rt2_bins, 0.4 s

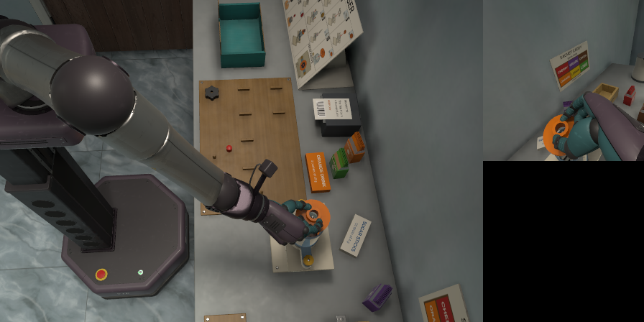R 625 -255 280, 67 37 -64, 48 -88 0, 13, tips 15 27 124, 15 66 125, 6 45 63, -10 42 56, -22 42 51. Base. Camera 437 -541 1163, 4 43 -90, 100 -6 1

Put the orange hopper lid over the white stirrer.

0 128 128 116 128 128 128 255 128 128 128 128 128 128 128 128 128 128 128 128 128 128 128 128 128 128
